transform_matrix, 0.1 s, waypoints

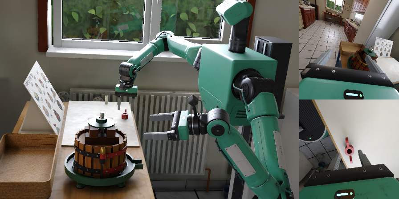R 430 -407 68, 0 0 -100, 95 -30 0, 58. L 538 415 313, 88 -42 -20, -40 -91 13, 110. Base. Camera 889 1539 801, -27 -91 -32, -96 26 7
right matrix: 0.300 0.954 0.000 0.430 0.954 -0.300 0.000 -0.407 0.000 0.000 -1.000 0.068; gripper: 0.058
left matrix: 0.232 -0.405 0.884 0.538 0.030 -0.906 -0.423 0.415 0.972 0.125 -0.198 0.313; gripper: 0.110
base: 0.000 0.000 0.000

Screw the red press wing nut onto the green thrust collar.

right matrix: 0.306 0.952 0.005 0.430 0.952 -0.306 0.011 -0.408 0.012 0.002 -1.000 0.035; gripper: 0.059
left matrix: 0.233 -0.408 0.883 0.539 0.030 -0.904 -0.426 0.416 0.972 0.126 -0.199 0.313
